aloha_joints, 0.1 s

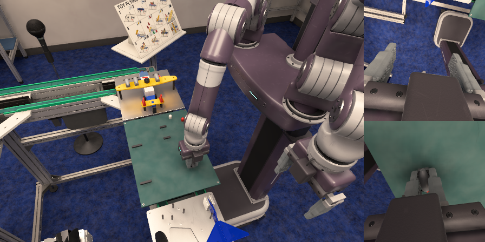R joints -46 55 27 74 -1 24 -43, 364 119 953, 0 -1 -100, 100 -1 0, 18. L joints 48 -6 26 116 0 44 -48, 252 400 1234, 0 0 -100, 0 -100 0, 94. Torso joints 909. Base. Camera 563 522 1685, -23 -62 -75, -95 32 3
[0.831, -0.105, 0.448, 2.026, -0.001, 0.773, -0.830, 1.00, -0.795, 0.958, 0.476, 1.293, -0.018, 0.421, -0.754, 0.19, 0.909, 0.000, 0.000, 0.000]

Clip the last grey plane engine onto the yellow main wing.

[0.831, -0.105, 0.448, 2.027, -0.001, 0.772, -0.830, 1.00, -0.793, 0.920, 0.477, 1.320, -0.017, 0.431, -0.756, 0.13, 0.909, 0.000, 0.000, 0.000]
